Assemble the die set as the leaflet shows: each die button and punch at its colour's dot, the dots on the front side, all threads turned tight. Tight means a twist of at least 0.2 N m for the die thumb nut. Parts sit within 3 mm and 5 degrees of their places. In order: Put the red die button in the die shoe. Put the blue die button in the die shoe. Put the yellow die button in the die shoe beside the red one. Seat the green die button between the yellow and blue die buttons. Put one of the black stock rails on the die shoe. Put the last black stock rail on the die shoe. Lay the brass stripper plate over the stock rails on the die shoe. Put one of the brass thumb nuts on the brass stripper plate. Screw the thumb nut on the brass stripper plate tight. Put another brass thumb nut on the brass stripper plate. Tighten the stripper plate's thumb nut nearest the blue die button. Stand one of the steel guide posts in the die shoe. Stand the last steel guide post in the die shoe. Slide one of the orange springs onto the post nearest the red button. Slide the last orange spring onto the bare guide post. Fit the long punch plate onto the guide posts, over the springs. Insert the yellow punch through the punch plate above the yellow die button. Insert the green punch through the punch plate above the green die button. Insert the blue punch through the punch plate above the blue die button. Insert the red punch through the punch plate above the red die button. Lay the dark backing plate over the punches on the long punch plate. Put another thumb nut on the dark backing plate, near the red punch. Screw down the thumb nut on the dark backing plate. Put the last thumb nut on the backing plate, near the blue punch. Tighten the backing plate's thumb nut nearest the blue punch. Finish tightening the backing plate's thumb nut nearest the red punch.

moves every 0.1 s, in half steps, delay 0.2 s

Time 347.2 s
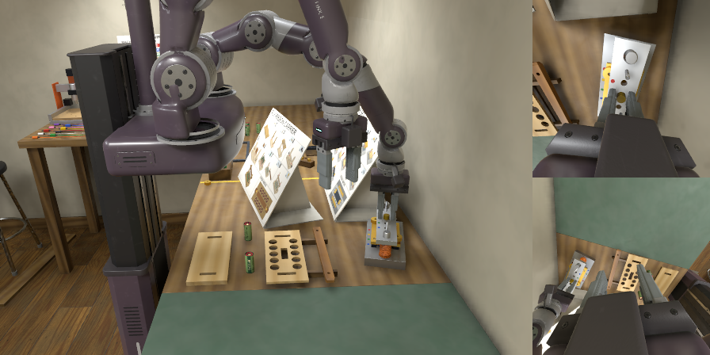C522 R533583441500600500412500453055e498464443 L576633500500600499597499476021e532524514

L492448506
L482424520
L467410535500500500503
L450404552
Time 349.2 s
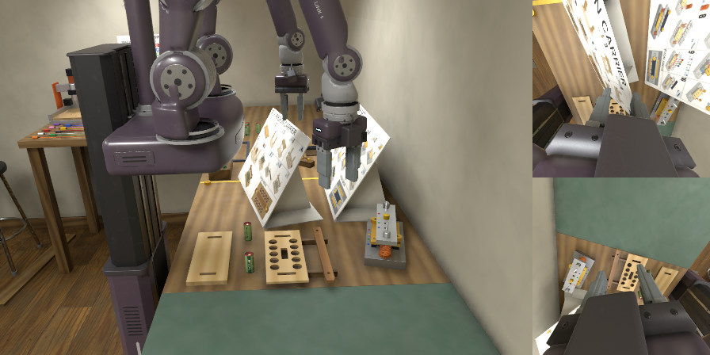C522 R533583442500600500412500453055e498464443 L512580567502600499597498476037e484461552

L412528588
L418550583
L423568579
L426576574
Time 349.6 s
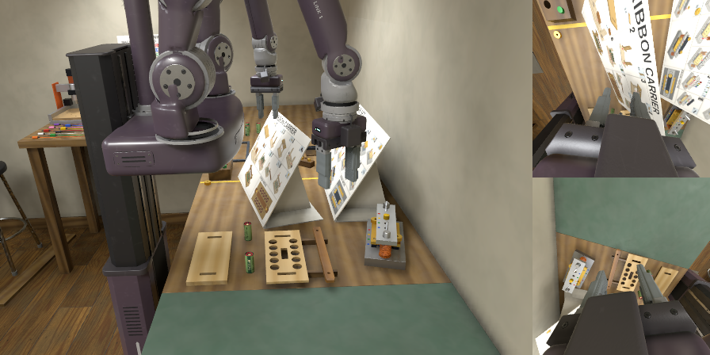C522 R532583442500600500412500453055e498464443 L496585584502600499597498476037e479463561

L429580571
L429582568
L428582567
L428580570
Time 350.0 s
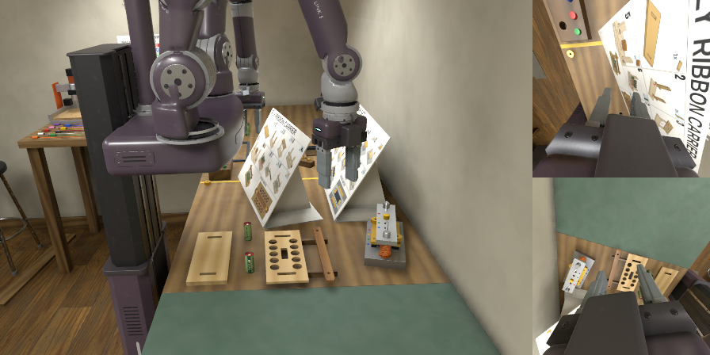C522 R533582442500600500412500453055e498464443 L479604601501600499597499476037e474480586

L428582570
L431580567
L434576562
L445564553
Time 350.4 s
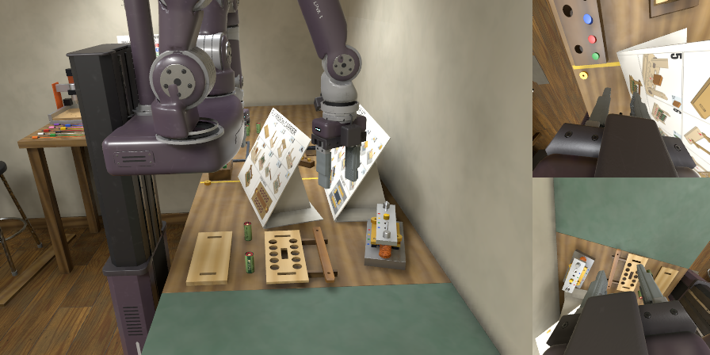C522 R532582442500600500412500453055e498464443 L465621616501600499597499476037e463497600

L456550541
L469532528
L478520518
L489512512
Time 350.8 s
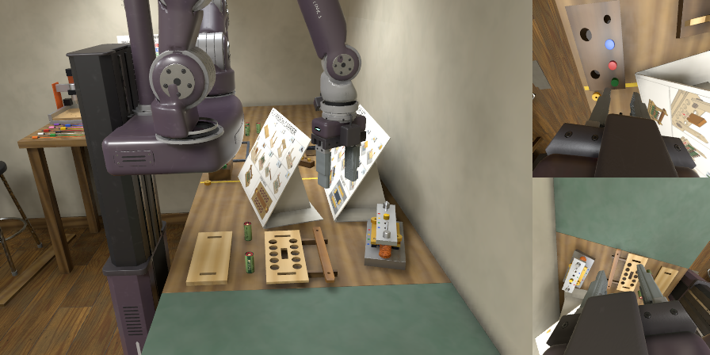C522 R532582442500600500412500453055e498464443 L455633626500600499597499476037e456509606

L492508506
hold
hold
hold
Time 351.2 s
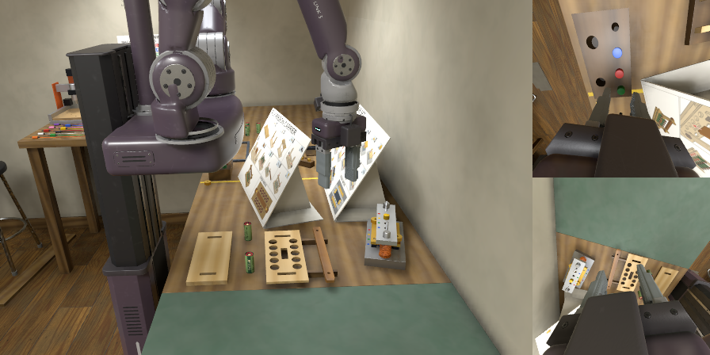C522 R532582442500600500412500453055e498464443 L453635628500600500597500476037e455512607

hold
hold
L502498496
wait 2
L500502497500500500495
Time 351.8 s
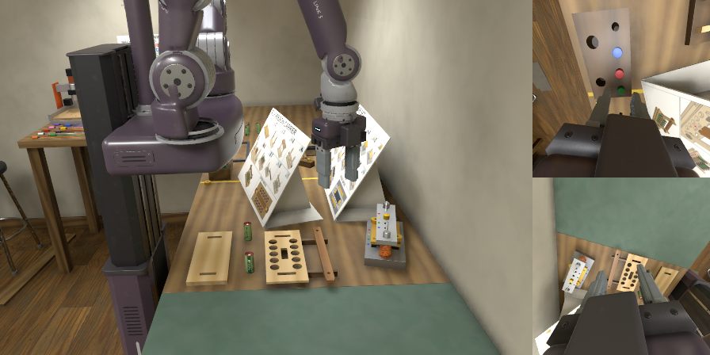C522 R532582442500600500412500453055e498464443 L454635627500600500597500476037e455512607

L501514494500508500500
L501528492500516500500
L501528494500512500500
L500522497
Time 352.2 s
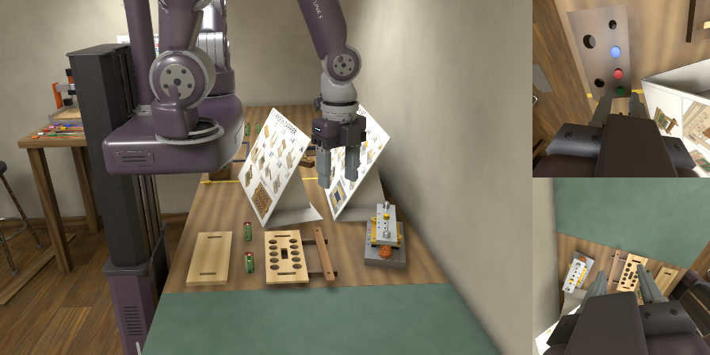C522 R532582442500600500412500453055e498464443 L454638627500600500595500470032e455515607

L499512498502502499500
L499504498502500499475
hold
L500498497
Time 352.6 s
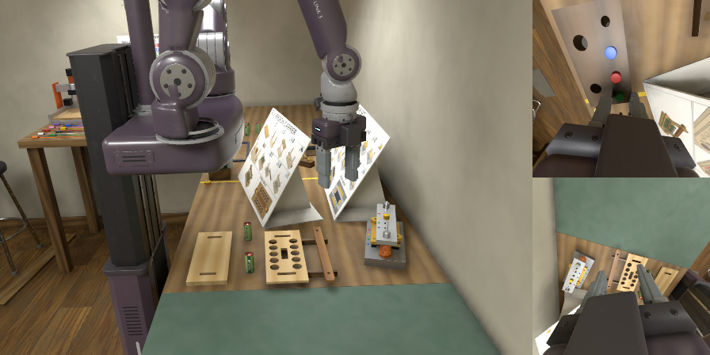C522 R532582442500600500412500453055e498464443 L454642627500600500595500468032e455518608

hold
L500496497
L500478497
L500454497
L500424497
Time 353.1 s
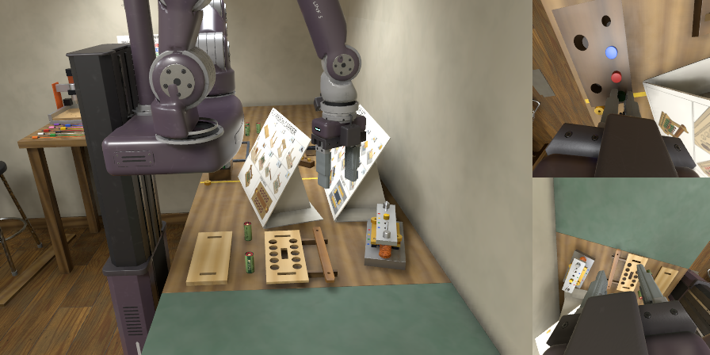C522 R532582442500600500412500453055e498464443 L454641627500600500595500468015e455516608

L505404493
L518400478
L534410459
L553418441
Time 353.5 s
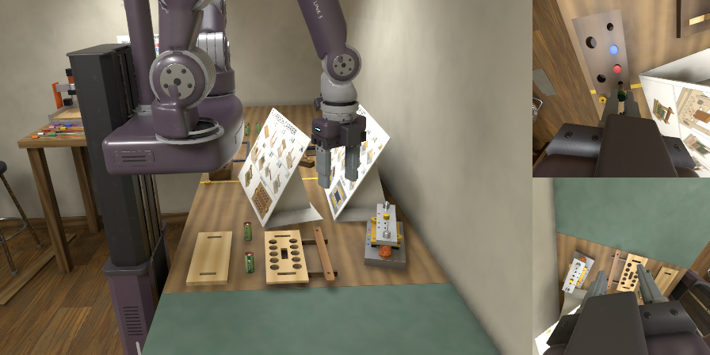C522 R532582442500600500412500453055e498464443 L455624626500600501595500469015e457499602

L567424427
R500500497 L573428419497498500500
L573430416
L573430416
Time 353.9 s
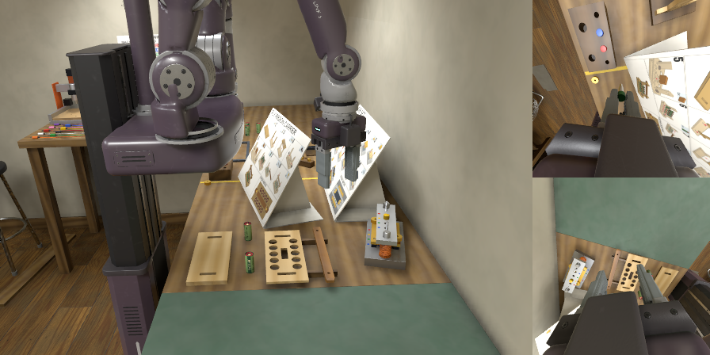C522 R532582442500600499412500453055e498464443 L467607613500600501595501469015e466482590

L573430416
L573430416499498498500
L573428416
L572430415
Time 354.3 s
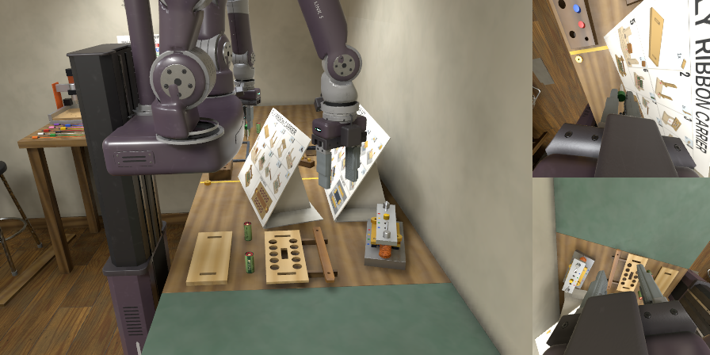C522 R532583442500600499412500453055e498464443 L483593595499600501595501470015e475468571

Re498500501 L575430415496500498500e508450421
L575434415496498498500
L577442414
L581460410
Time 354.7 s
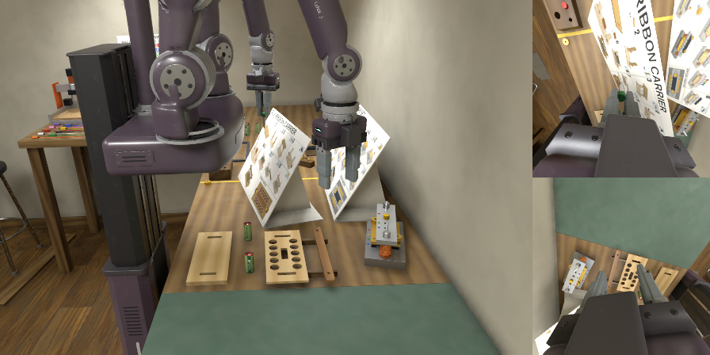C522 R533582441500600500412500453055e498464443 L499578578499600502596501471015e477457553

L587476405496498498500
L589490401
L588496402
L588500402
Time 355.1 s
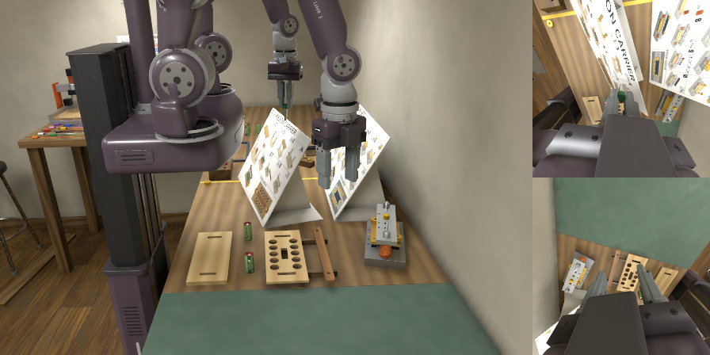C522 R532583442500600500412500453055e498464443 L516570558499600502596501472014e481456544

L588504402496498498500
L585520404
L580538408
L574558413497498497500
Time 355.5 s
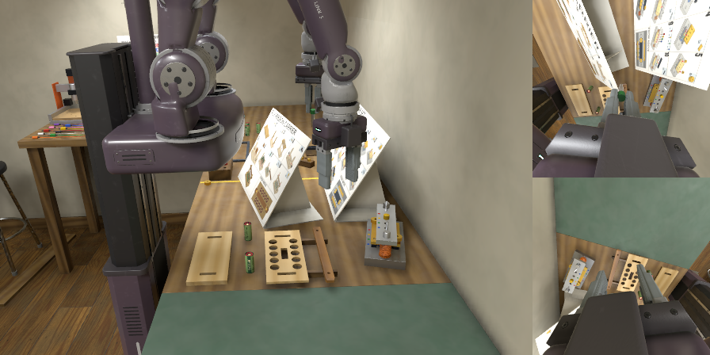C522 R533583442500600500412500453055e498464443 L535571538499600501596501473014e495461537

L570570419
L569578423
L567580424
L567580424497498497500
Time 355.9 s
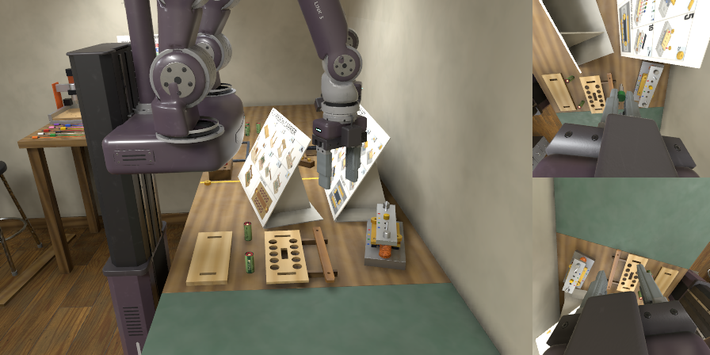C522 R533583441500600500412500453055e498464443 L551584520499600501597501474014e512475527

L566580423
L565578425
L561578432
L546576446
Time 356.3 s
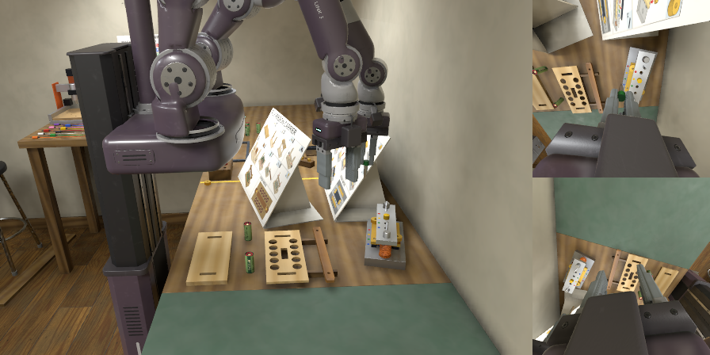C522 R533583441500600500412500453055e498464443 L566601504499600501597501475014e525494516

L530568465
L515552480499498498500
L505538491
L500524497
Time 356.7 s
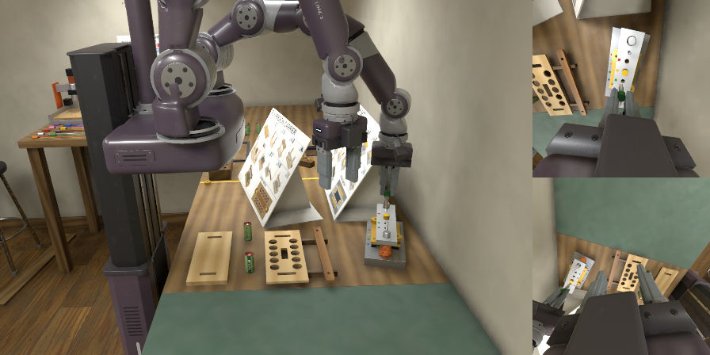C522 R533583441500600500412500453055e498464443 L575616494499600501597501475014e530511511

L498514501
L498506501
hold
hold
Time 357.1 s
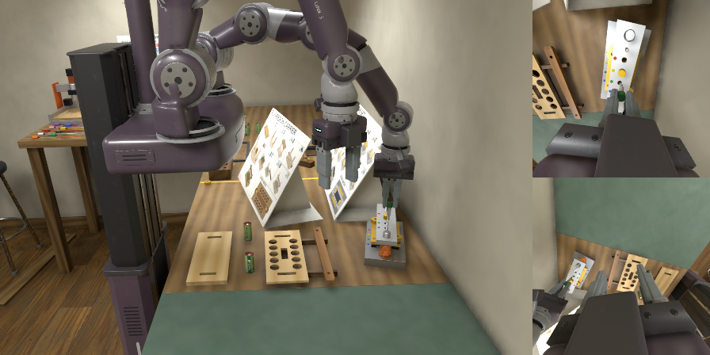C522 R533583441500600500412500453055e498464443 L576621493500600500597500476014e531515510

hold
hold
hold
L495498504
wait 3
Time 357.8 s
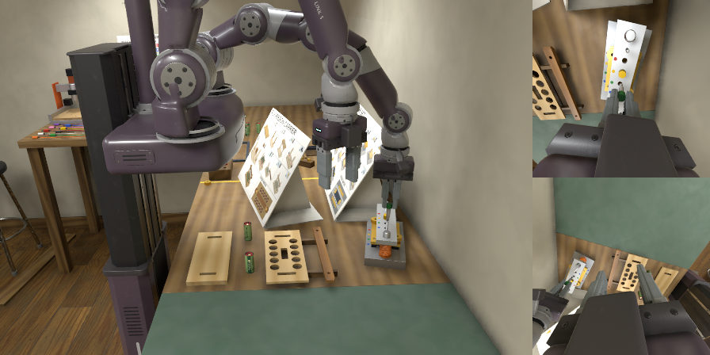C522 R533583441500600500412500453055e498464443 L575621493500600500597501476014e531514511

hold
hold
L497498503
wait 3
L498500501500500497500
L494504499
L492506499497500497500
L494506499
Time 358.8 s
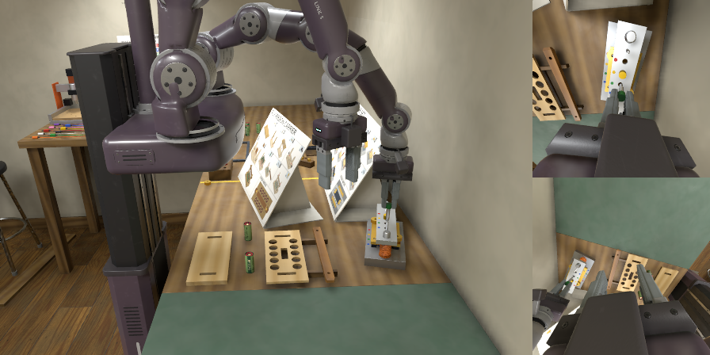C522 R533583441500600500412500453055e498464443 L575622493501600500597500476014e530514510

L498508501
L497510503
L497510503
L498510501
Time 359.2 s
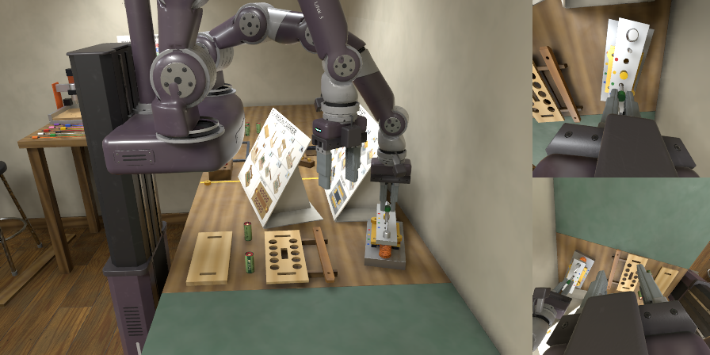C522 R533583441500600500412500453055e498464443 L575624493501600499597499476014e530516510

L498510501
L498508501
L498508501
L497510500
